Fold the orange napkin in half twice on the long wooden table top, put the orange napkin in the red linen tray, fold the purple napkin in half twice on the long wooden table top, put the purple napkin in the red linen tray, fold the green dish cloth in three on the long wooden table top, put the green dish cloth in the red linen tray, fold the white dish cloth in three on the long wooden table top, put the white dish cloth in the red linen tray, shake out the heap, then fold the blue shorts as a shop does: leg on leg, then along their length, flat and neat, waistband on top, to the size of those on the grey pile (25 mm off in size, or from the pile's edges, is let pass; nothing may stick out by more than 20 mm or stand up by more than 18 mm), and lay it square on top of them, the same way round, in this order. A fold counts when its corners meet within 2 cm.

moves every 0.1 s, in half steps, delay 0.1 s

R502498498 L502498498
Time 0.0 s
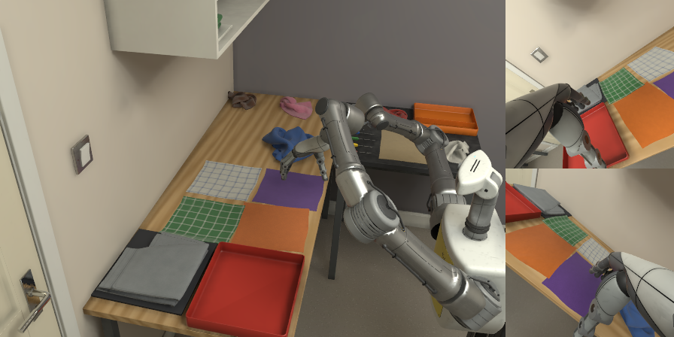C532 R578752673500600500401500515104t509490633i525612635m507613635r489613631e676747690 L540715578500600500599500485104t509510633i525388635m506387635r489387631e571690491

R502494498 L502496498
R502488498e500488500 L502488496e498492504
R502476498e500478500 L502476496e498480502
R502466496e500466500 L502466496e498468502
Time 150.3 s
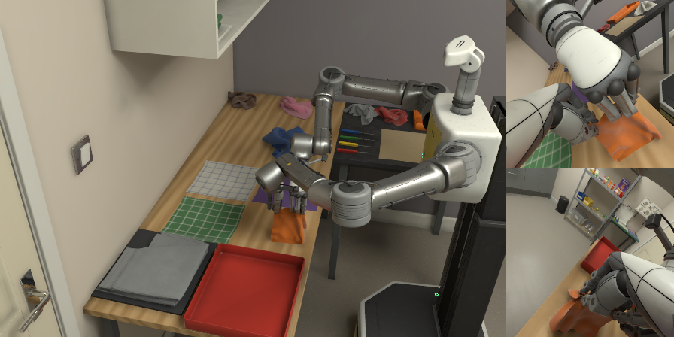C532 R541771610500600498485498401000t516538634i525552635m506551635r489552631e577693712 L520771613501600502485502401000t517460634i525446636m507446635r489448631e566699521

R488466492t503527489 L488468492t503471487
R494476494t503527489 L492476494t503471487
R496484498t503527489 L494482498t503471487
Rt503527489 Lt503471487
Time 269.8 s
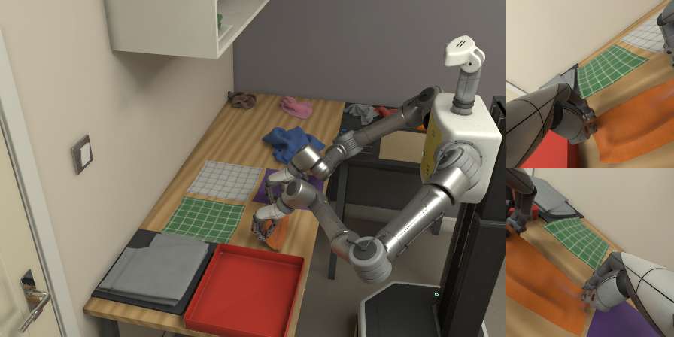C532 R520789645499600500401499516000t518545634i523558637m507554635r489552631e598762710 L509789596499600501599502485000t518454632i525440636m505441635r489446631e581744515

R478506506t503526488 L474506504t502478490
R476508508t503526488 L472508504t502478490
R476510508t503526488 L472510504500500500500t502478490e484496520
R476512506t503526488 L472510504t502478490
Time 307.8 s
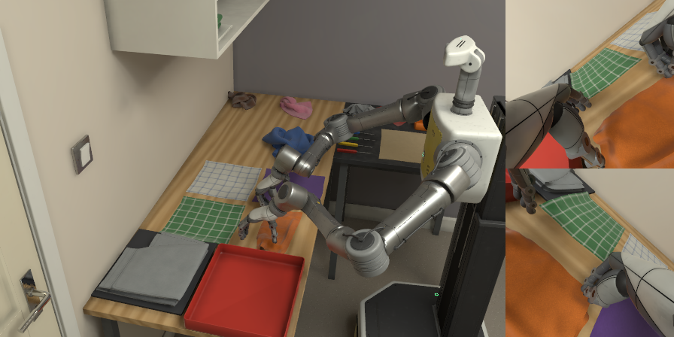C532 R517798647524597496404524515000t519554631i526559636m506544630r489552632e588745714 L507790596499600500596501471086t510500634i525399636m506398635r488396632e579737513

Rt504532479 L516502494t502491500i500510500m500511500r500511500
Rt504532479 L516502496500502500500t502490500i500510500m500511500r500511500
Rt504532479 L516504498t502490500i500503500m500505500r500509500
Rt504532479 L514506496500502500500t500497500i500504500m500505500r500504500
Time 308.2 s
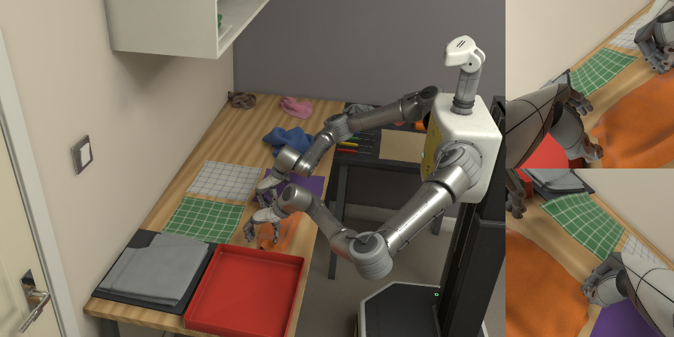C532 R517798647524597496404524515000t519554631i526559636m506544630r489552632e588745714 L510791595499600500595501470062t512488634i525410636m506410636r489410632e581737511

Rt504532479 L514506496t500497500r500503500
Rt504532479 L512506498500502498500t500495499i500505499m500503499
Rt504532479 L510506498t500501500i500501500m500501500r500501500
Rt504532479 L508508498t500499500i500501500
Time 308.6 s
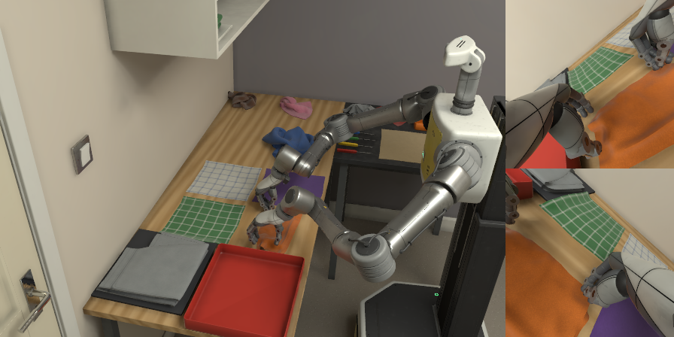C532 R517798647524597496404524515000t519554631i526559636m506544630r489552632e588745714 L512793594500600500595500469054t513484634i525414635m506413635r489413632e582738509

Rt504532479 L508508500500502500500t500501500i500499500
Rt504532479 L506510500
Rt504532479 L506510500
Rt504532479 L504510502
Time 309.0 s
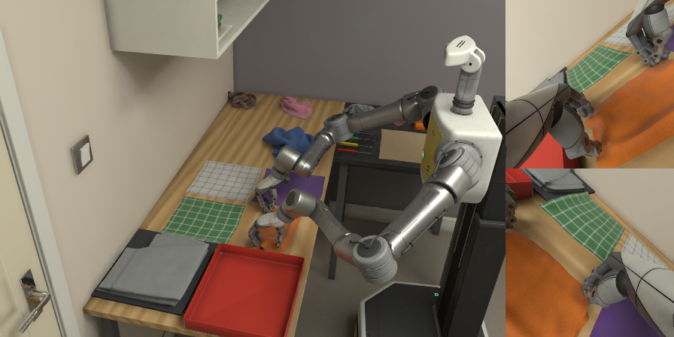C532 R517798647524597496404524515000t519554631i526559636m506544630r489552632e588745714 L513795594500600501595500468056t513485634i525413635m506413636r489413632e583739509

Rt504532479 L502506502
Rt504532479 L502504500
Rt504532479
Rt504532479
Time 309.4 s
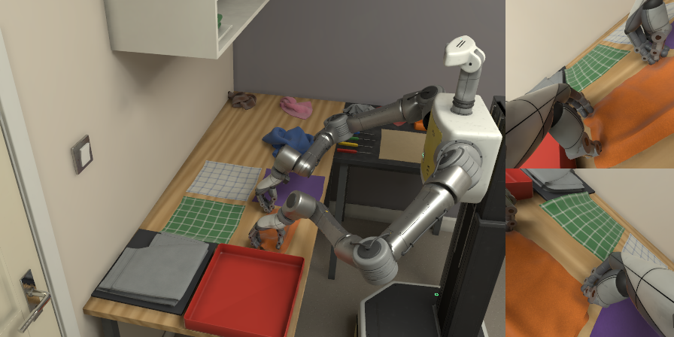C532 R517798647524597496404524515000t519554631i526559636m506544630r489552632e588745714 L513796594500600501595500468056t513485634i525413635m506413636r489413632e584740509

Rt504532479
Rt504532479
Rt504532479
Rt504532479 L502502502
Rt504532479 L502506502
Rt504532479 L504510502
Rt504532479 L504512500
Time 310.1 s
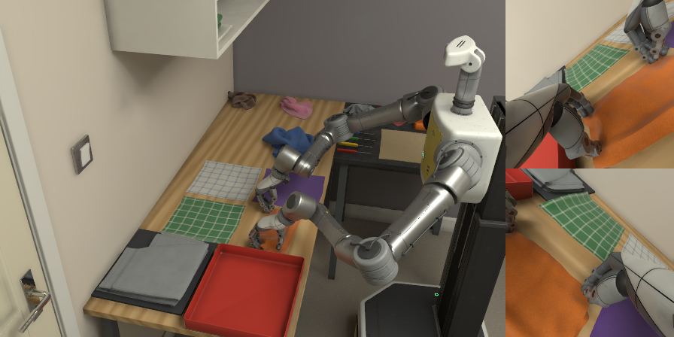C532 R517798647524597496404524515000t519554631i526559636m506544630r489552632e588745714 L513798594500600501595500468056t513485634i525413635m506413636r489413632e584741509

Rt504532479 L504510500
Rt504532479
Rt504532479
Rt504532479
Rt504532479
Rt504532479
Rt504532479
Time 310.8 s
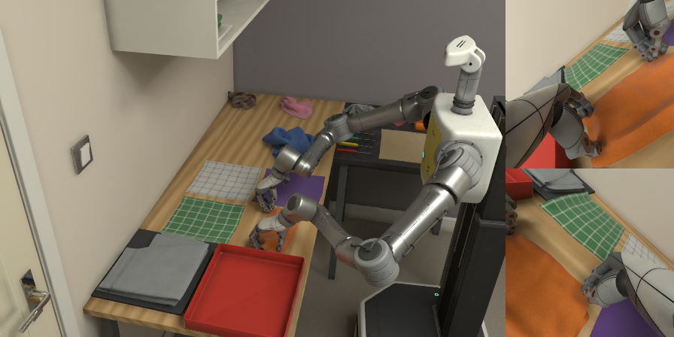C532 R517798647524597496404524515000t519554631i526559636m506544630r489552632e588745714 L514798594500600501595501468055t513485634i525413635m506413635r489413632e584742509

Rt504532479
Rt504532479 Lt500500501
Rt504532479
Rt504532479 Li499501501
Rt504532479
Rt504532479 Lt500501500
Rt504532479 Li500500499
Rt504532479
Rt504532479 Lt500501499
Rt504532479 Lm500500499
Rt504532479
Rt504532479
Rt504532479
Rt504532479 Li500500501m500500501
Rt504532479
Rt504532479 Li501500501
Rt504532479 L502504500
Rt504532479 Lt500500501
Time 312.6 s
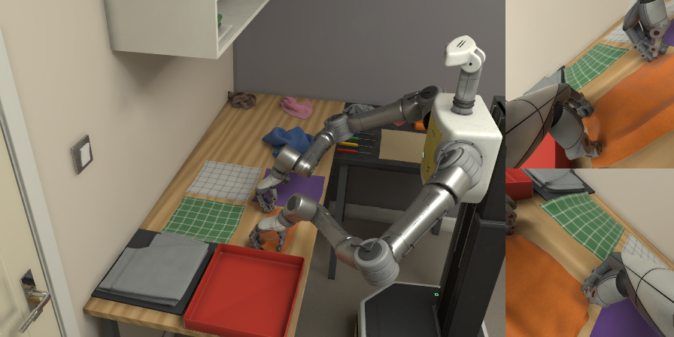C532 R517798647524597496404524515000t519554631i526559636m506544630r489552632e588745714 L514798594499600501595501468056t513486634i525414636m506413635r489413632e584742509

Rt504532479
Rt504532479
Rt504532479
Rt504532479 Li500499499m500499500
R504504500t504532479 Lt499504499i500495499m500495500r500496500
R508504500t504532479 L500504502t499509499i500490499m500491500r500492500
Rt504532479 Lt498514499i499486499m500486500r500490500
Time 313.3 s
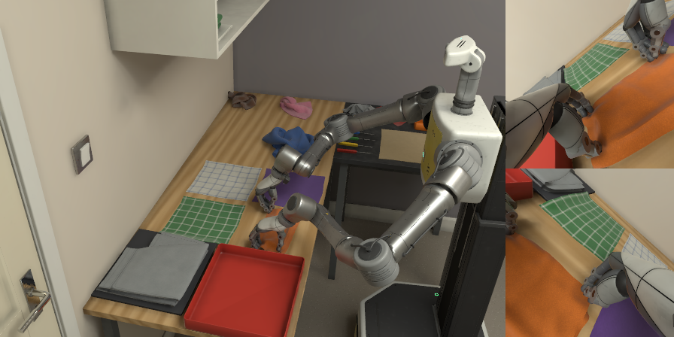C532 R517798647523597496404524515000t519554631i526559636m506544630r489552632e589745714 L513799594500600501595500468063t512488634i525409635m506410635r489409632e584742509

R510504500t504532479 L498504502t497516499i499484499m500483500r500489499
R510504500t504532479 Lt497517498i499484499m500481499r500489499
R510506500t504532479 L500504502t497519498i500491501m500478499r500489500
R508506500t504532479 L498502502t497519496i500498502m500481499r500491500
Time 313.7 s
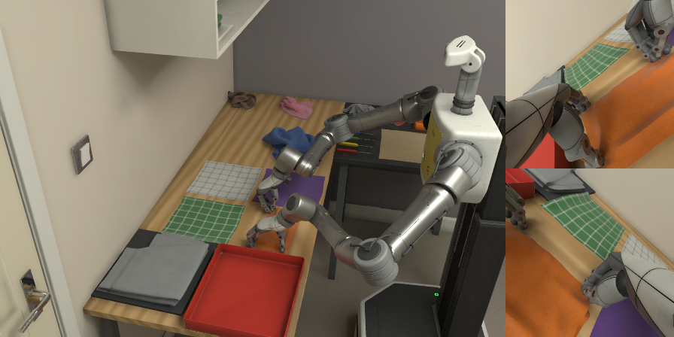C532 R518798647523597496404524515000t519554631i526559636m506544630r489552632e589745714 L513799594500600501595501468104t509509632i524389634m507389634r488394631e584742510

R510506500t504532479 Lt498513495i501499500m500488499r500493500
R510506500t504532479 L498500502t500501500
R512506500t504532479 Lt501493503m500505501
R512506500t504532479 L498500502t501491504i500496499m500509502r500499500
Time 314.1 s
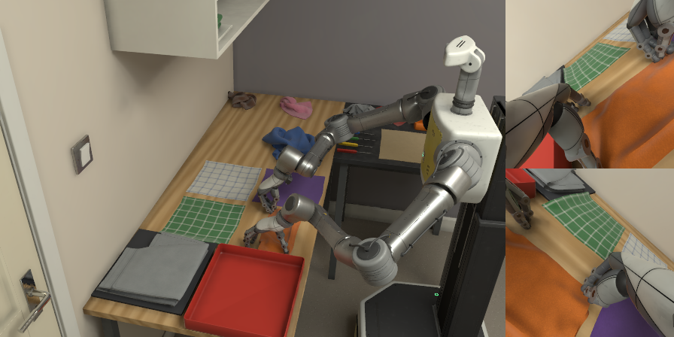C532 R519798647523597496404524515000t519554631i526559636m506544630r489552632e589746715 L512799594500600501595500468104t508517631i525391636m507378634r488387631e584742510

R510506500t504532479 L498500502i500495498
R508506500t504532479 L498500504i500494498m500507501
R510506500t504532479 Lt500497501i500497499m500507501
R510506500t504532479 L500502502i500498499m500507501
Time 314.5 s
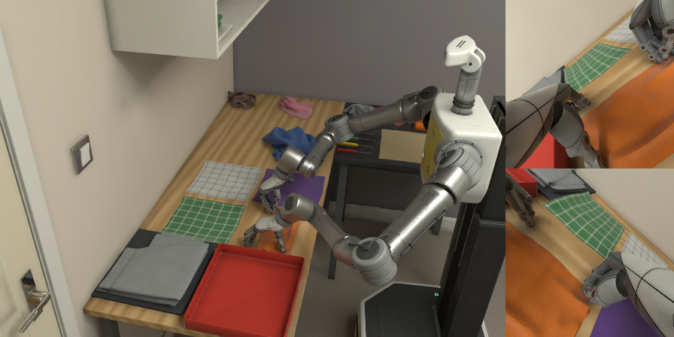C532 R520798646523597496404524515000t519554631i526559636m506544630r489552632e590746715 L511799595500600501595501468104t509511633i525388635m506385635r488387631e583742511

R510506500t504532479 L498502502
R510506500t504532479 Lt500498501m500506501
R510506498t504532479 L498502502
R510506500t504532479
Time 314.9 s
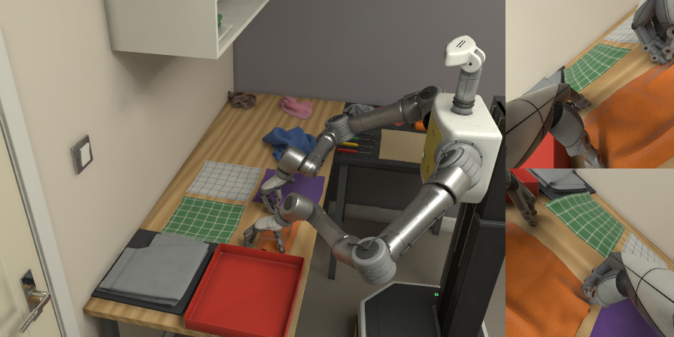C532 R521798646523597496404524515000t519554631i526559636m506544630r489552632e590746715 L511799595499600501595501468104t509510633i524392636m506388635r488387631e583742511

Rt504532479 Lt500498501
Rt504532479 Lm500503501
Rt504532479
Rt504532479
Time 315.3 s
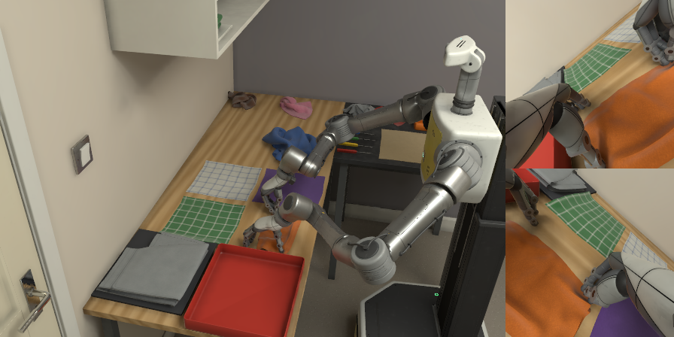C532 R522798646523597496404524515000t519554631i526559636m506544630r489552632e590747716 L511799595499600501595501468103t509509633i524392636m506388636r488387631e583742511

Rt504532479 Lm500502501
Rt504532479
Rt504532479 Lt500499500
Rt504532479
Rt504532479
Rt504532479 Lm500501500
Rt504532479 Lt500500501
Rt504532479
Rt504532479
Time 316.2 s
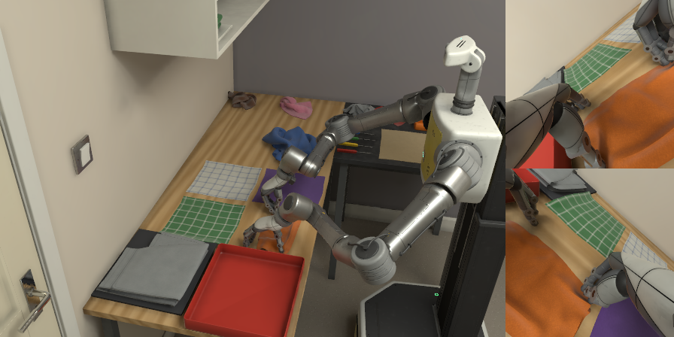C532 R522798646523597496404524515000t519554631i526559636m506544630r489552632e590747716 L510799595499600501595501468104t509510633i524392636m506388635r488387631e583742511

Rt504532479 Lm501500501
Rt504532479 Lt500501500
Rt504532479
Rt504532479
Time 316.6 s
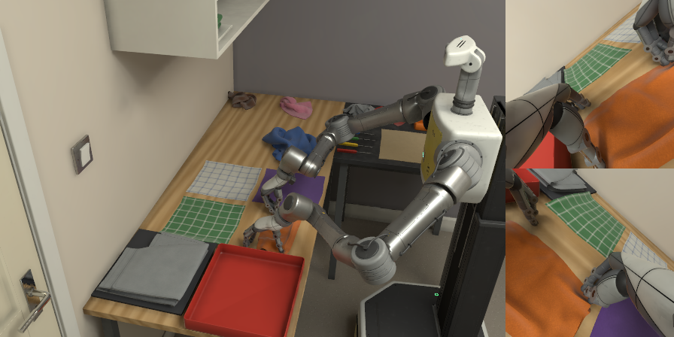C532 R522798646523597496404524515000t519554631i526559636m506544630r489552632e590747716 L511799595499600501595501468104t509510633i524392636m507388636r488387631e583742511

Rt504532479
Rt504532479
Rt504532479 Lm500499500
Rt504532479
Rt504532479
Rt504532479
Rt504532479 Lm500499500
Rt504532479
Rt504532479 Lm500498500
Rt504532479
Rt504532479
Rt504532479
Rt504532479
Rt504532479 Lt500499500
Rt504532479
Rt504532479 Lm500498500
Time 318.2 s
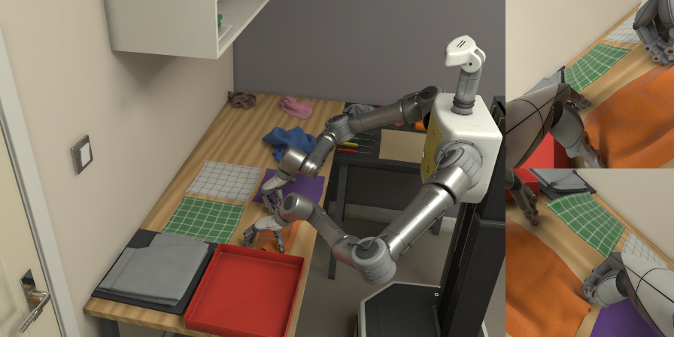C532 R522798646523597496404524515000t519554631i526559636m506544630r489552632e590747716 L511799595499600501595501468104t509510633i524392636m506388635r488387631e583742511

Rt504532479
Rt504532479
Rt504532479 Lm500497500
Rt504532479
Rt504532479
Rt504532479 Lt500499500
Rt504532479
Rt504532479 Lt500498500
Rt504532479
Rt504532479 Lt500498500m501499500
Rt504532479 Lt500498500
Rt504532479 Lt500497501
Rt504532479
Rt504532479
Rt504532479 Lt500498500m500499501
Rt504532479
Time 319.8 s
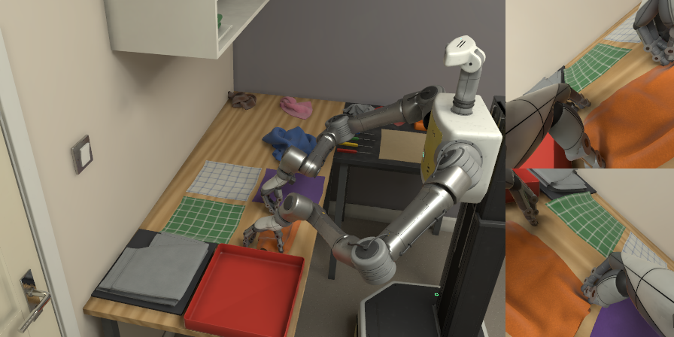C532 R522798646523597496404524515000t519554631i526559636m506544630r489552632e590747716 L511799595499600501595501468101t509506633i524392636m506387636r488387631e583742511

Rt504532479
Rt504532479 Lm500499500
Rt504532479
Rt504532479
R504506500500500502500t504532479
R506506500502500508500t504532479
R508506500502500514500t504532479e508506510 Lm501500500
R508506500504498520500t504532479
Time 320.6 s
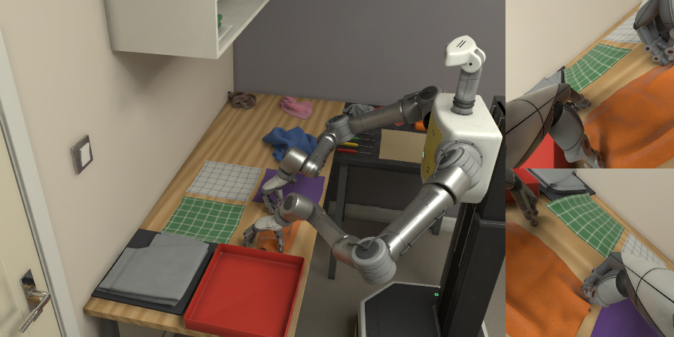C532 R522798646519598496403519516000t519554631i526559636m506544630r489552632e591747717 L511799595499600501595501468101t509506633i524392636m506387635r488387631e583742511

R508506500504498520500t504532479
R508504500502500516500t504532480
Rt504532479
R504504502500500504500t504532479
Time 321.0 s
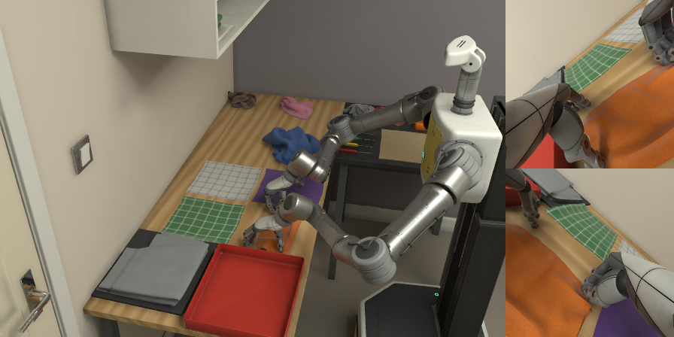C532 R523798646506600498401507516000t519555631i526559636m506544630r489552632e593749718 L511799595499600501595501468101t509506633i524392636m507387635r488387631e583742511

R502504502t504532480
Rt504532480
Rt504532480 Lm500501500
Rt501516491
Rt496480503
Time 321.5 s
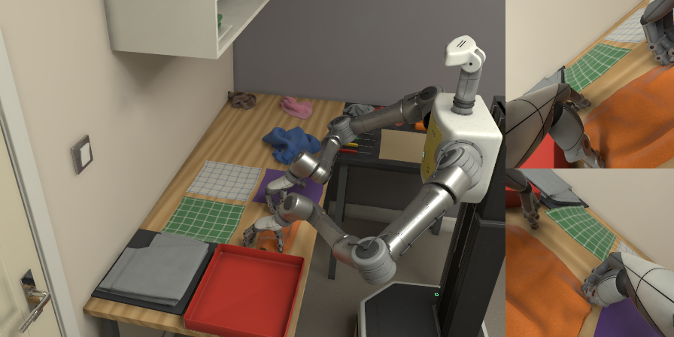C532 R523798646505600498401505516000t519555631i527559636m506544630r489552632e593750719 L511799595499600501595501468101t509506633i524392636m507387635r488387631e583742511

Rt495474504
Rt493460504 L502502500m500501501
Rt493460503
Rt495468500
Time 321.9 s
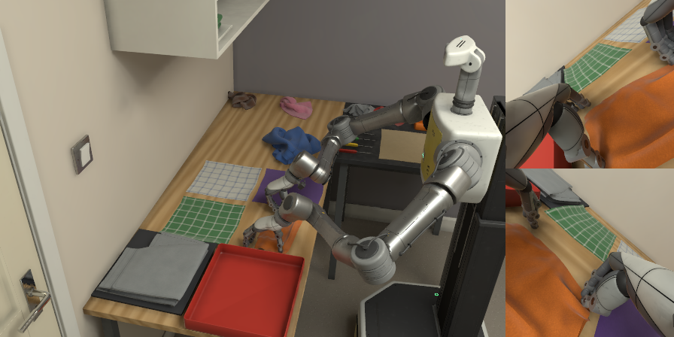C532 R522799646505600498401506516000t514524636i521537626m505540627r489552632e593750719 L511799595499600501595501468101t509506633i524392636m507387635r488387631e583742511

Rt496476497
Rt498484497
hold
hold
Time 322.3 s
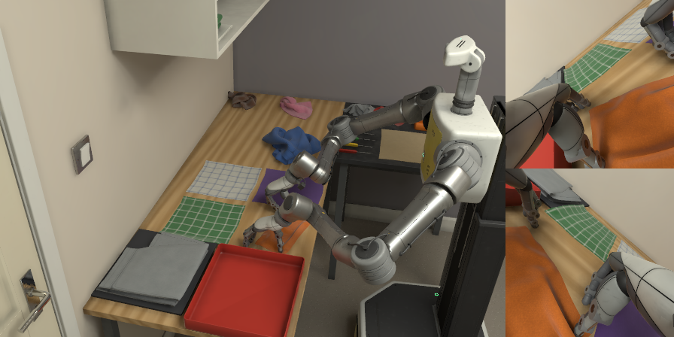C532 R523799646506600498401506516029t509492634i519532623m505541628r489552632e593750719 L510799595499600501595501468101t509506633i524392636m507387635r488387631e583742511

hold
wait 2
R500500502
hold
hold
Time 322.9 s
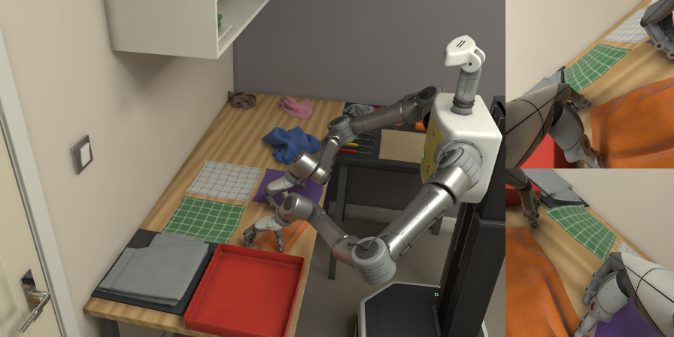C532 R522799646505600499401506515031t509490633i519532623m505541628r489552632e593750719 L511799595499600501595501468101t509506633i524392636m507387635r488387631e583742511

R502498502
hold
hold
hold
hold
hold
Lm499501501
hold
hold
Lm500501500
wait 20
R502484500t500501501i502508505m501509504r500508501 L502488500t500496502i501497499m500502500r500501500
R502468502t501504501i505539513m501537508r500527500 L502472500t501492501i501500499m500505500r500505500
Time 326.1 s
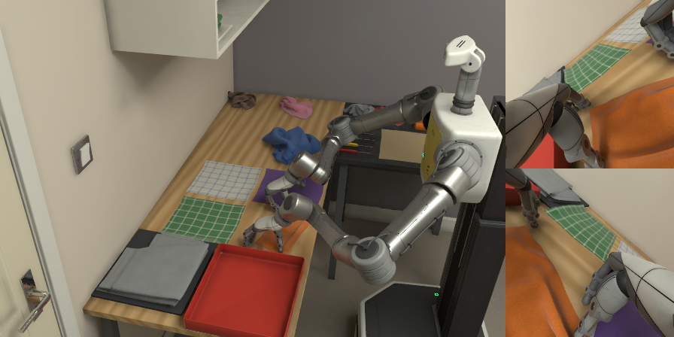C532 R523799646506600499401506516031t509490633i519533623m505542628r489552632e593750719 L511799595499600501595501468101t509506633i524392636m506387635r488387631e583741511

R502458502500498500500t501507500i505544511m501535506 L502458500500504500500t502490501i500504499m500508500r500508500
R504458502500494502500t501509500 L502456502500508500500t501491499i500506499m500509500r500510500e488464492
R504464504500486506500t502510500i500514501 L500460504500518500500t501492499i500506498m500510500r500510500e488462492
R506472506498478510500t502510500 L498466504500526502500t501492500i500506499m500510500r500510500
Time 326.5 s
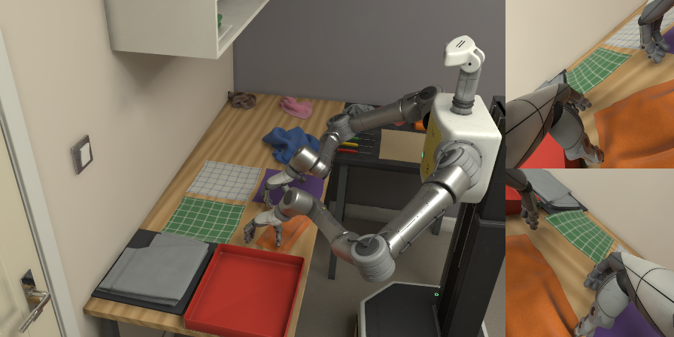C532 R523791646504600499401504512062t510499634i525576635m507578635r489578632e592746721 L510791595499600501593501464081t511495634i525398636m506397635r488397631e581735509

R508478508498474512500t502510500 L498472508502530502500t502491500i500508500m500511500r500511500
R510480512498474512500t502510500 L496474508502532502500t502489500i500510500m500511500r500511500
R510482514498474512500t502511500e518486542 L494478510502532502500t502490500i500510500m500511500r500511500
R510484516496472512500t502511500 L492480510502530502500t501492500i500510500m500511500r500511500
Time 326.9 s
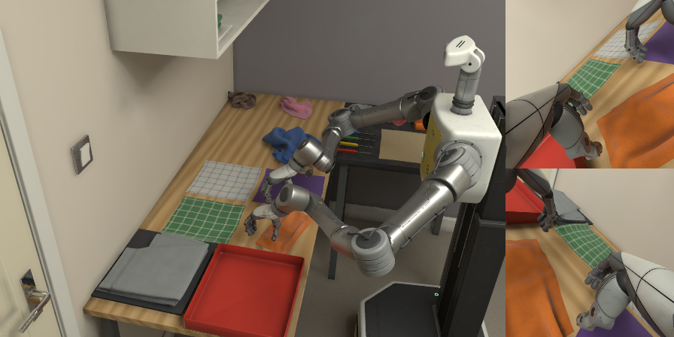C532 R524786648496600498400496494051t512512634i524579636m507578635r489579632e596744730 L509786596498600501583502444057t513483634i525409635m506411635r488411631e580728507

R510488518496472512500t501506500 L492484512502530502500t500499500i500511500m500505500r500505500
R512490518498474510500t501505500 L492486512502530502500t500499500i500505500m500505500r500505500
R512492518498474512500i500498500m500499500 L492488512502530502500t500498500i500505500m500504500r500503500
R508492516496474512500t501511499i500493499m500497500 L492488512502530502500t500497500i500502500m500502500
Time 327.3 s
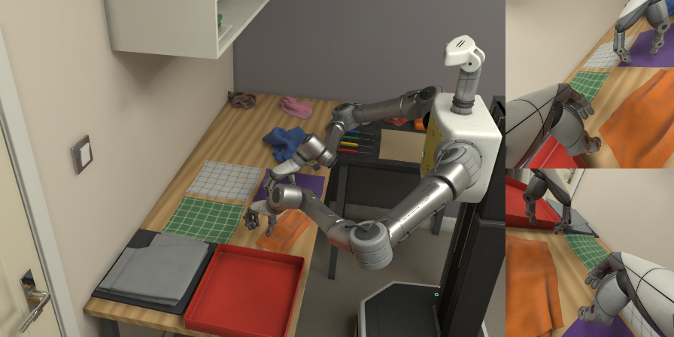C532 R525784651488599495404487474042t514521634i524578636m507578635r489579632e601742739 L507783599498600503568504427044t514479634i525419635m506419635r489419631e577723508

R508496516496474512500t500502500i501500500m500500501 L492488512502530502500t501483497i499510499m500505499
R508496516496474512500i500502500m500501500 L492490510502530500500t500499500i500501500m500501500
R506498514494474512500 L494490510502530500500
R504500514490476510500 L494490510502532500500
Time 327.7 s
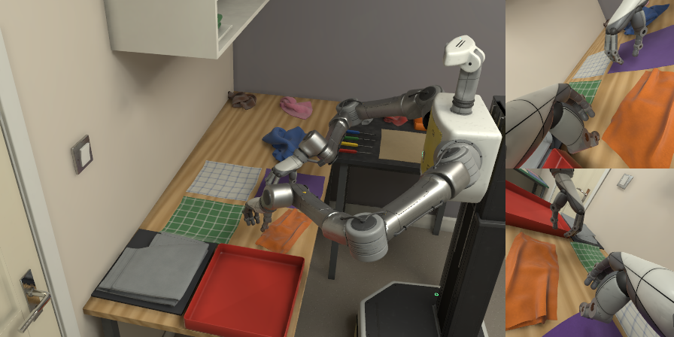C532 R526783654480598490413478456037t514524634i525577635m507578635r489579632e607741746 L505781601498600505550505413031t515471633i524424635m506423635r489421631e574718511

R504500514488476510500 L492490510502532500500m500499500
R504500514488476512500 L492490512502530500500
R504500514488476512500 L492492512500530500500t500501500
R504502514490476510500 L492492512500530500500
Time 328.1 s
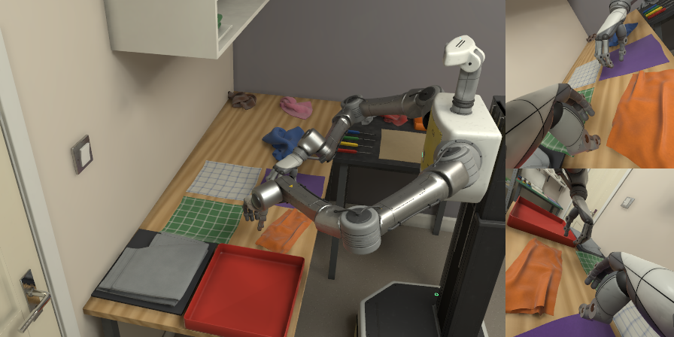C532 R526783656475595479424468444038t514524634i524578635m507578635r489579632e613740752 L503780603499600507529507404038t514476634i525422635m506422635r489421631e571717516

R504502514490476510500 L492492510500530500500
R504502512488476510500 L492494510502532500500
R504502512488474512500 L492494512502532500500e476506546
R504502512490476512500 L490494512500530500500e476504550
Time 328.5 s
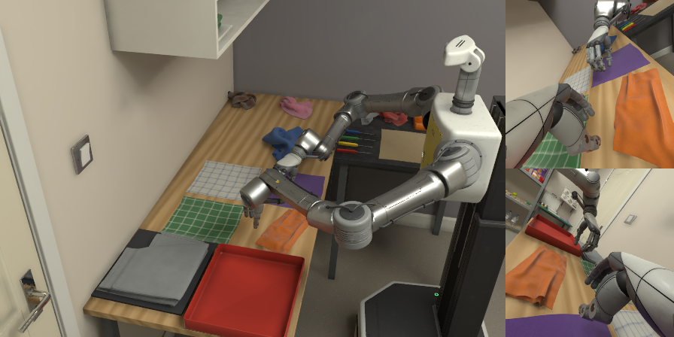C532 R527784658473590467438457434039t514523634i524578635m507578635r489579632e615734756 L501779606500600508506508401039t514477634i525422635m506422635r489421631e566719523

R502502510490478510500 L492496512500528500500e478504550
R502502510490480508500 L494496510502524500500
R502502506492484506500 L496498508502520500500
R504502504496488504500 L498498504500514500500
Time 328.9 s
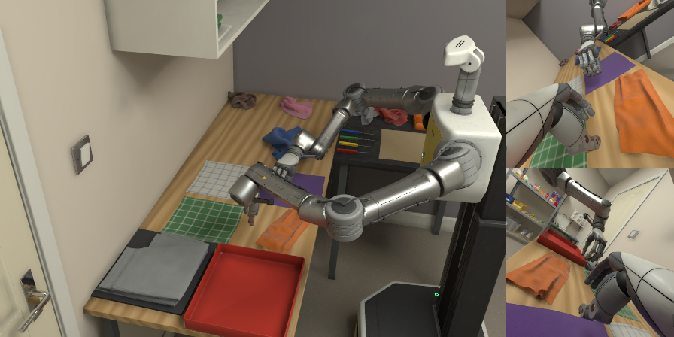C532 R527784660472586456453448429039t514523634i524578635m507578635r489579632e613727757 L499778608502600509486509401039t514477634i525422635m506422635r489421631e563719531

R504500502498494502500 L500498502
L500496500
hold
hold
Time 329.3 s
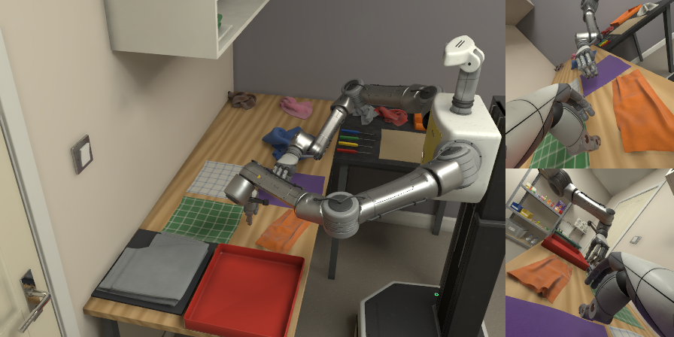C532 R527785661472584454456446428039t514523634i524578635m507578635r489579632e612725757 L499778609502600509482509402039t514477634i525422635m506422635r489421631e562719533

hold
hold
R502498498
R502498496
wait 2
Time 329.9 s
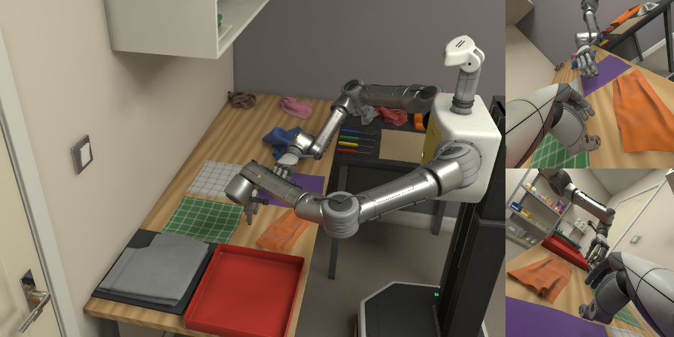C532 R527785660473585454456447428039t514523634i524578635m507578635r489579632e612725757 L499778609502600509482509402039t514477634i525422635m506422635r489421631e562719533

hold
R504498494504502498500t500501500r500499500
R506498488508504494500t500507499i500496499m500498499
R508498482512506492500t500501500i500499500m500499500
